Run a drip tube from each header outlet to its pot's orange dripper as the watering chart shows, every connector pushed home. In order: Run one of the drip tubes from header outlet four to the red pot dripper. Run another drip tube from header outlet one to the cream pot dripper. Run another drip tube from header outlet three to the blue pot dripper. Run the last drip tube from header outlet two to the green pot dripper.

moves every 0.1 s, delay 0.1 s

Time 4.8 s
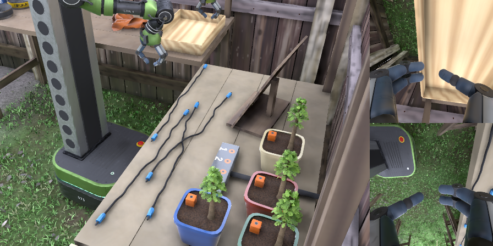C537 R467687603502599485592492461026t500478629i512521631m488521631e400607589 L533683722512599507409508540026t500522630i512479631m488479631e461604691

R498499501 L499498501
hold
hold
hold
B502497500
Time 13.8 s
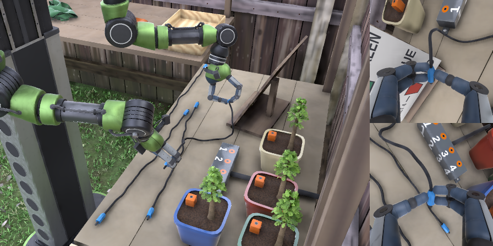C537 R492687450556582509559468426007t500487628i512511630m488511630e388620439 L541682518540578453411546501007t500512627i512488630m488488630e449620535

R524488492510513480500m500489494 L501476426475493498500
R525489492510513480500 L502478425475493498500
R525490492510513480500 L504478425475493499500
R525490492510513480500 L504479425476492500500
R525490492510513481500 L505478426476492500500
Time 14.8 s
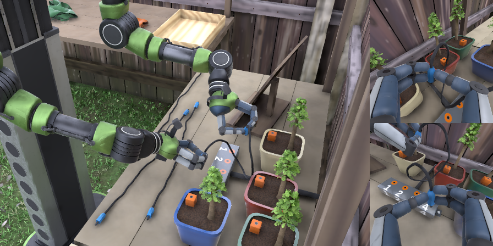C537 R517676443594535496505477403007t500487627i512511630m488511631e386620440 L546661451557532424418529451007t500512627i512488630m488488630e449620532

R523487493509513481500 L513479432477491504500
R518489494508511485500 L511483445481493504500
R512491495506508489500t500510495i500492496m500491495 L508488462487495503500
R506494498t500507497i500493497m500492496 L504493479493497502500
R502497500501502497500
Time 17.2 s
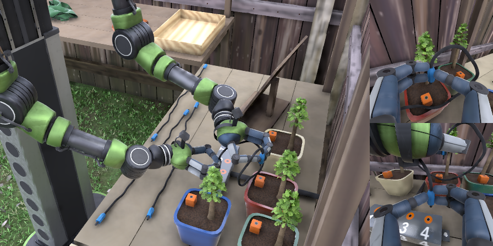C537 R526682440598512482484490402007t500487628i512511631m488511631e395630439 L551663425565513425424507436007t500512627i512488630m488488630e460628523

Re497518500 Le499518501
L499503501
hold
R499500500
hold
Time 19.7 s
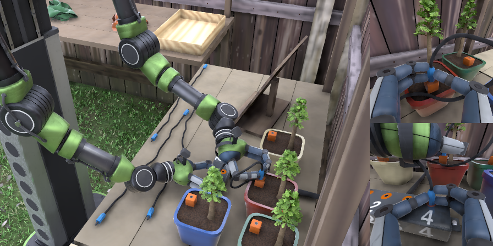C537 R528695441598509483483490402006t500488627i512511630m488511631e405633438 L553677427565510425424510436006t500512627i512488630m488488630e465631521

R499502499 L500501501
R499501499
hold
L499501501
hold
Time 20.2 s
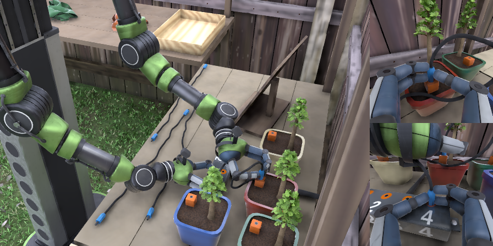C537 R527695441598510483484490402006t500488627i512511630m488511631e403633438 L553677427565511425424509436006t500512627i512488630m488488630e465631521

hold
R499501499 L499500501
R499500500
Rt500509495i500492495m500491495 Lt500491495i500508495m500508495
Rt500499500i500501498m500500498 Lt500501500i500500498m500500498
Rt500493503i500507500m500507500 Lt500508502i500494500m500494500
Rt500492503i500508500m500508500 Lt500509503i500493500m500493500
Rt500492503i500508501m500508500 L500499500t500508503i500493501m500493501
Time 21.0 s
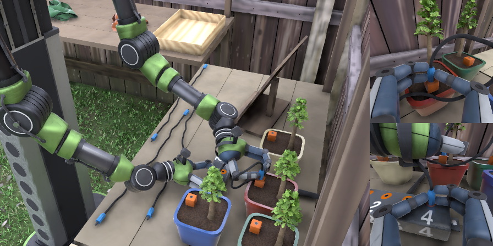C537 R527696441598510482483490402013t500484628i512514630m488514630e403633438 L553677427565511425424509436013t500516628i512485630m488485630e464631521

Rt500496501i500504500m500504500 Lt500504502i500496501m500496501
R499499500t500499500i500501500m500501500 L499498500t500501500i500499500m500499500
R498499500 L498499501t500499500
R492498501 L494498506
R485497503t500499500i500501500m500501500 L490497511t500501500i500498500m500498500
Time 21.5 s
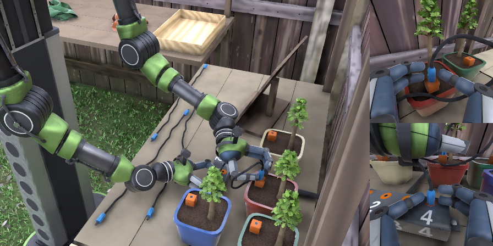C537 R527696441598510482483490402024t500479630i512520630m488520631e403633438 L553677427565511425424509436023t500521630i512481631m488481630e464631521

R478496504 L485495516
R475493505 L483493518
R477492504i500501500m500501500 L485493517
R483492503 L489493512
R491495501 L494495507
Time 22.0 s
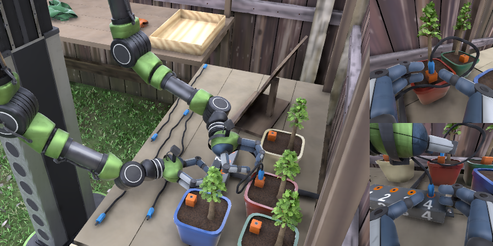C537 R519694443598511482484490402025t500478630i512521631m488520631e392634439 L548675433565511425424509436026t500522630i512479631m488479631e456633527

hold
hold
hold
hold
L498499500
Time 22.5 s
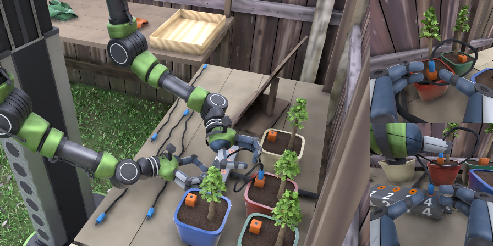C537 R517693443598511482483490402026t500478630i512521631m488521631e389635439 L547674435565511425424509436026t500522630i512479631m488479631e454634528

hold
R499499501
R498499501 L498500500
hold
hold
hold
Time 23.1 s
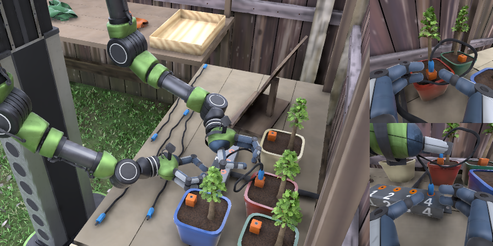C537 R517692443598510482483490402026t500478630i512521631m488521631e389635439 L546674435565511425424509436026t500522630i512479631m488479631e454634528

hold
R499496500e501496500 L499495501e500496500
R499488500e501489500 L499488501e500489500
R499479500e500481500 L499479500e500481500
R499472501e498476500 L499472500e499476500
R499468501e497475500 L499467500e498475501
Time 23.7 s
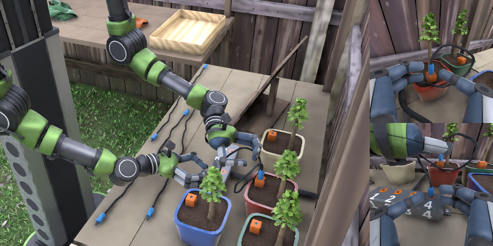C537 R517687443598510482483490402026t500478630i512521631m488521631e388629439 L546669435565511425424509436026t500522630i512479631m488479631e454628528

R499470501e498475500 L499470500e499475501
R499473500e500475500 L499473500e500475500
R499475500e501475500 L499475500e501475500
R499475500e501475500 L500474500e501475500
R499475500e501475500 L499474501e500475500
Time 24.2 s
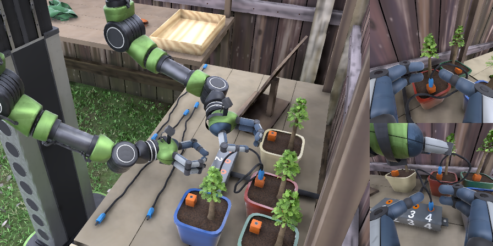C537 R517676443598510482484490402026t500478630i512521631m488521631e388620439 L546658435565511425424509436026t500522630i512479631m488479631e453620529

R499475500e501475500 L499475501e500475500
R499479500e504475500 L499479501e502475499
R499485500e506479500 L499485500e503478498
hold
hold
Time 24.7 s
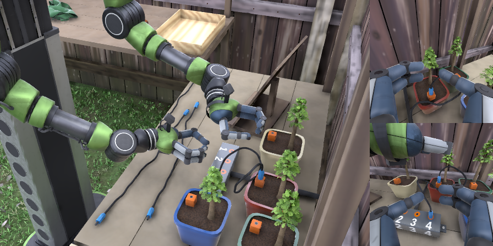C537 R517666443598510482483490402026t500478630i512521631m488521631e388609439 L546648435565511425424509436026t500522630i512479631m488479631e454609528

hold
hold
R499499501
hold
R498499501499499501500 L499501506502500500500
R495499500498497503500 L498504515505502500500
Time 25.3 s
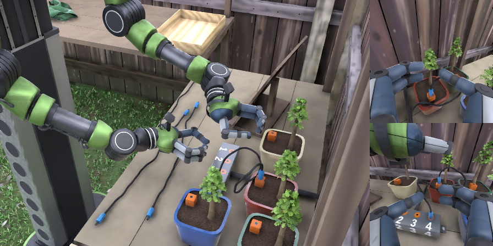C537 R517666443598510482484490402026t500478630i512521631m488521631e389608439 L546647435565511425424509436026t500522630i512479631m488479631e454608528

R489500498495494507500 L497508531510504500500
R482502496492491512500 L494512549515506499500
R477504494490489516500 L489516563520508499500
R474506491488487519500 L484518571523508500500
R473508488487487520500 L481519573524508501500
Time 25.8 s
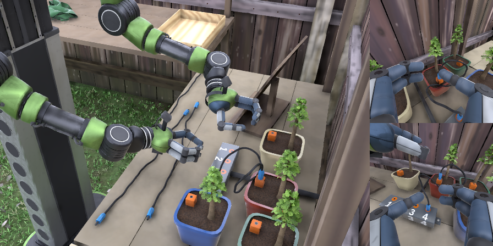C537 R511667442597524493498479402026t500478630i512521631m488521631e381608440 L543653453559526423419522446026t500522630i512479631m488479631e446608533

R473511486487487520500 L479519573524507501500
R473513485487487520500 L477519572524506502500
R473514485487486521500 L475520572524505502500
R473514484487486521500 L474520571524505503500
R474515484487486521500 L473521570525505503500
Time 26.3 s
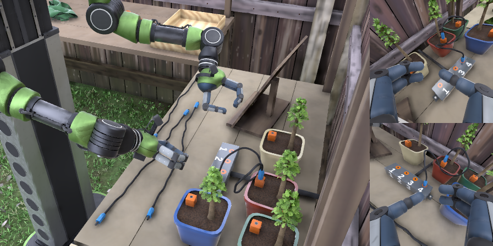C537 R499673436585552505527464411026t500478630i512521631m488521631e379608442 L534662485550553432414537465026t500522630i512479631m488479631e436608535

R474516483487486521500 L473522569525505504500
R475517483487485522500 L473523569525505505500
R476518483486485523500 L473525569525505506500
R477519484486484523500 L474527568526506507500
R478520485486484524500 L476528566527506508500
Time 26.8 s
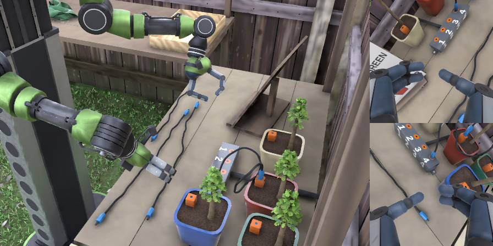C537 R488680429565575508555461426026t500478630i512521631m488521631e383608441 L523672513542576450410540484026t500522630i512479631m488479631e431607533

R479521486486483525500 L478530563527506509500
R482521487485483525500 L481531557527507510500
R484521489485482525500 L484532551527508511500
R488521492485482525500 L488532542527509512500
R491520495486483524500 L491532533526509513500
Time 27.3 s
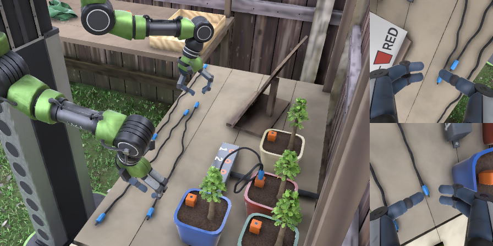C537 R478690422532595501583472451026t500478630i512521631m488521631e396608437 L513686541527594480405529508026t500522630i512479631m488479631e433608532

R494516497487486521500 L495527523523509512500
R497511499490489516500 L498520513517507509500
R498506500494493510500 L499512506511505506500
R499503500
L498501500
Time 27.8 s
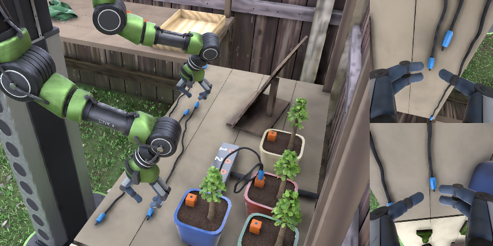C537 R475698420504599487596493473026t500478630i512521631m488521631e412605435 L511698552510599509404507525026t500522630i512479631m488479631e443608534

hold
R499499500500500500500
hold
hold
L500500500
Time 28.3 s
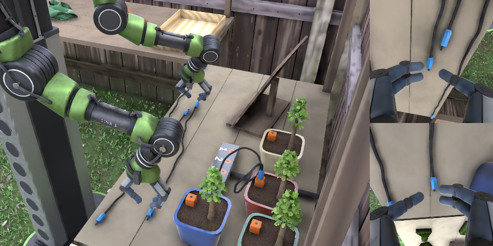C537 R475698420503599487596493474026t500478630i512521631m488521631e413604435 L511698551510599510404507526026t500522630i512479631m488479631e443608534

L500500500
L500500500
hold
hold
R502508501500499502500 L501507501501501501500
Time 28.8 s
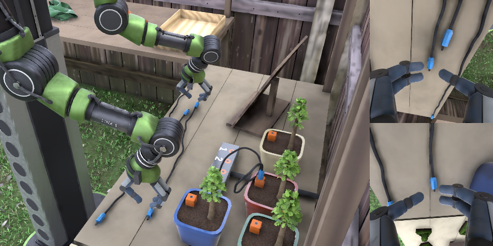C537 R475698420503599487596493474026t500478630i512521631m488521631e413604435 L511698551510599510404507526026t500522630i512479631m488479631e443608534

R504516501501499504500 L503515501501503503500
R506521501501499505500 L504521501502504505500
R506521501501499505500 L504521501501504505500
R503518501 L502518501501502504500
R500513500 L500513501
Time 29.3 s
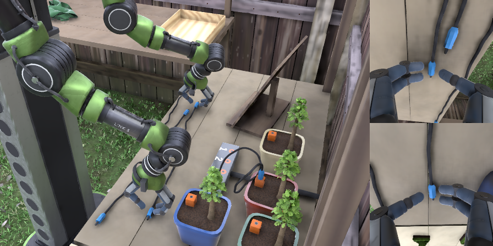C537 R477705420497599488597499475026t500478630i512521631m488521631e424600434 L513705552505599511405501530026t500522630i512479631m488479631e450608535

R498509500 L499509500
R498505500 L497506500
R498503500
hold
hold
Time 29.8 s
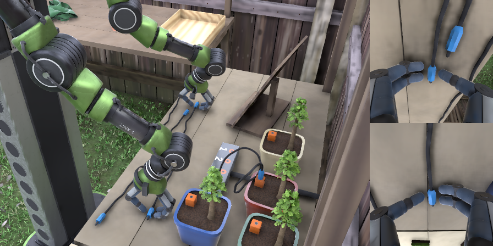C537 R477708421497599488597500475025t500479629i512521630m488521631e432597433 L513708552504599511405500530025t500521629i512479630m488479631e454608535

Rt500503501i500496501m500496500 Lt500497500i500504500m500504500
Rt500504501m500495500 Lt500496500i500505500m500505500
Ri500495501m500495500
Rt500505500i500495500m500495500 Lt500496501i500504501m500505500
Rt500505500i500495500m500495500 Lt500496501i500504501m500505500
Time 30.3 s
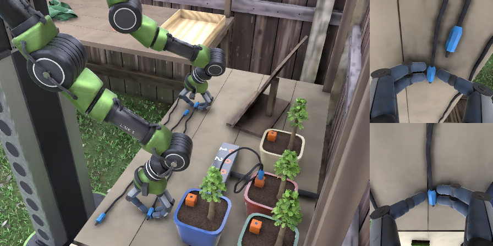C537 R477708421497599488597500475018t500482629i512517631m488516631e432597433 L512709552503599511405500530018t500518629i512483630m488483631e454608535

Ri500495500m500495500 Lt500496501i500504501m500505500
Rt500504501i500495501m500495500 Lt500496500i500505500m500505500
Rt500499501m500500499 Lt500501500i500505500m500500499
Rt500504498i500498499m500497498 Lt500499500i500501500m500501499
Rt500509494i500495496m500493495 Lt500495497i500503498m500504497
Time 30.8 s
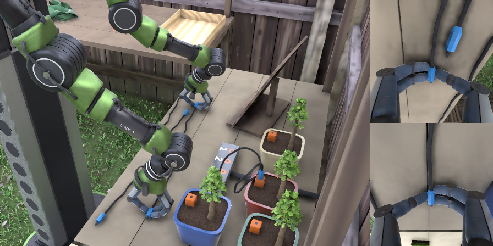C537 R478708421497599488597500475010t500485629i512512631m488513631e432597433 L513708552503599511405500530011t500515629i512488631m488487631e454608535

Rt500513491i500492494m500490494 Lt500489494i500506496m500508496
Rt500512493m500490495 Lt500487492i500509495m500511495
hold
L499500500
Ri500492496
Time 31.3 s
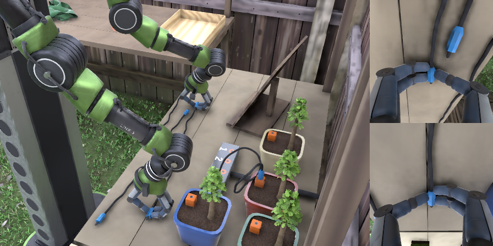C537 R478709421497599488597500475007t500487627i512512629m488512630e432597433 L513709552503599511405500530008t500513627i512488629m488488630e454608535

hold
hold
R500495502502502498500 L501494497497498498500
R502488504505504495500 L503486494494496495500
R507477509509508489500t500509495i500493497m500491496 L508473487487492492500
R512468515512512484500t500507496i500494497m500492496 L511463480482488489500
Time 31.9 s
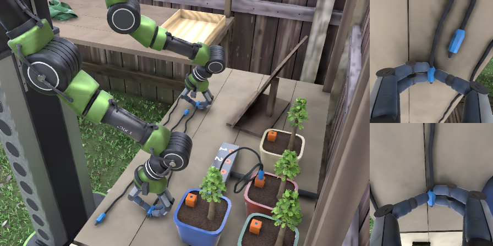C537 R479707422500600492596497472007t500488627i512512629m488512630e428599433 L514706551507600507404504527008t500513627i512488630m488488630e452608535

R517461520514514481500 L516455472477485487500
R522459523515516479500t500509496i500492497m500491496 L520453467475485486500
R527460526516516478500t500510494i500492496m500490495 L524453462474485486500
R532462529517516478500t500511494i500491496 L526454458474485486500
R535463531517516477500i500491495 L529454455473485487500
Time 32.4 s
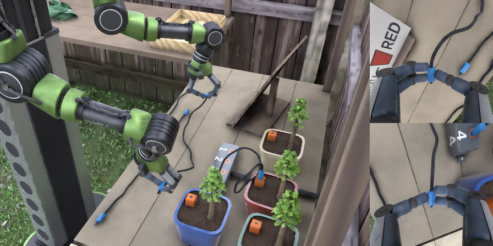C537 R490688433533594511581478446007t500488627i512512630m488512630e406606435 L524685534530592474405531496008t500513627i512488630m488488630e441608534

R537464533517516476500 L530454452472485488500
R538466535517516476500 L531454450472486488500
R540466536517516476500 L532454448472486488500
R541467536517516476500 L533455448472486489500
R541469537517516476500 L534456447472486490500
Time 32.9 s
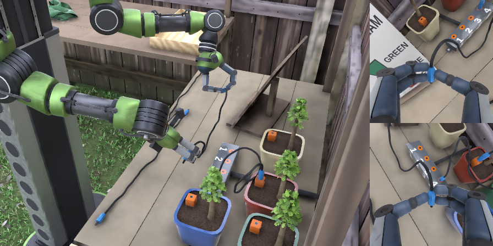C537 R507674447563575519559470425007t500488627i512512630m488512630e399607437 L537666514552571452415538465008t500513627i512488630m488488630e439608534

R542470538517516476500 L535456447472486490500
R542470538517516475500 L535456447472486490500
R542470538517516475500 L536456448472486490500
R541469537517516476500 L536457448472486491500
R540469537516516477500 L537457450472486491500
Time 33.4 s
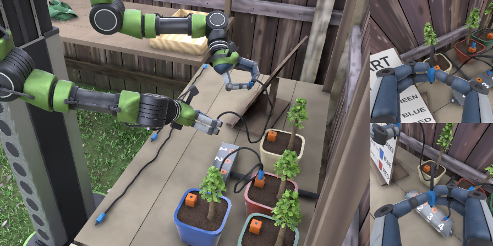C537 R526660464589542516528476407007t500488627i512512630m488512630e398608439 L554646490571540442431528434008t500513627i512488630m488488630e440608534

R537470534515515478500 L536459454473486492500
R529476527512512482500 L530466465478489494500
R520483519509509487500 L521476476484492496500
R510491510 L511487487491495497500
Rt500507496i500493497m500492496
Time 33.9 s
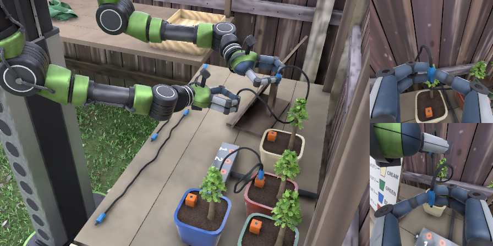C537 R541649476599515503504490401007t500488627i512512630m488512630e407606443 L568630474583514447445509417008t500512627i512488630m488488630e446608534

R499498501i500494497
hold
hold
hold
hold
R499501500 L499501499
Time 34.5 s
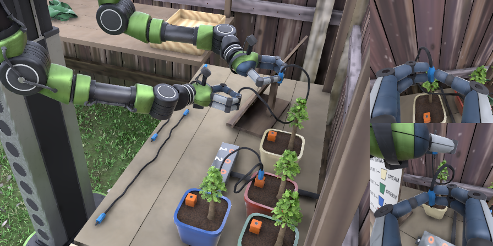C537 R541648476599513502504491400007t500487627i512512630m488512630e408606443 L569630473584512448447508416008t500512627i512488630m488488630e447608534

R499505500e501506500 L498505499e501506500
R498512500e500513500 L498512500e501513500
R498520500e500520500 L498520500e501521500
R499526500e502523500 L499526500e502524500
R499529500e503525501 L499529500e502525500
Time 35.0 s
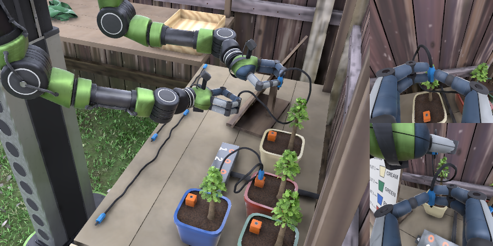C537 R541653476599513502504491400007t500487627i512512630m488512630e408612443 L568635473584512448447508416008t500512627i512488630m488488630e447614534

R499529500e503525501 L499528500e502525500
R499526500e502525500 L499526500e501525500
R499525500e501525500 L498525500e501525500
R499524500e501525500 L498524500e501525500
R498524500e501525500 L498524500e501525500
